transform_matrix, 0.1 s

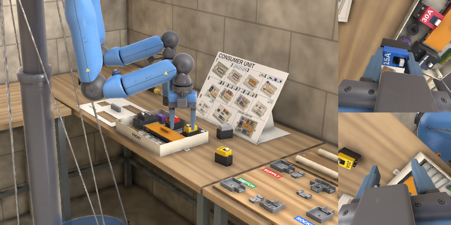R 417 -275 142, 0 0 -100, -98 19 0, 62. L 410 112 137, 0 1 -100, -67 -74 0, 43. Base. Camera 196 -2025 850, 9 93 -35, 100 -10 0
right matrix: -0.189 -0.982 0.002 0.417 -0.982 0.189 -0.002 -0.275 0.002 -0.003 -1.000 0.142; gripper: 0.062
left matrix: 0.745 -0.668 0.000 0.410 -0.668 -0.745 0.005 0.112 -0.004 -0.004 -1.000 0.137; gripper: 0.043
base: 0.000 0.000 0.000

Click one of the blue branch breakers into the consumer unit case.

right matrix: -0.189 -0.982 0.002 0.416 -0.982 0.189 -0.001 -0.275 0.001 -0.003 -1.000 0.142
left matrix: 0.651 -0.759 -0.001 0.426 -0.759 -0.651 -0.003 0.048 0.002 0.003 -1.000 0.137; gripper: 0.033
